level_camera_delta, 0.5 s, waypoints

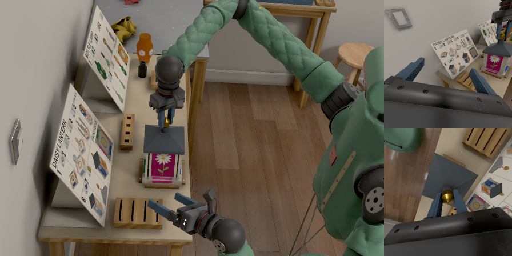R 10 1121 1409, 0 100 0, -78 0 -63, 27. L 24 1077 1010, -78 11 62, 60 43 67, 110. Camera 2115, 6 63 78, 100 -9 0

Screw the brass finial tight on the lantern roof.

R500500500500622500473 L500500500
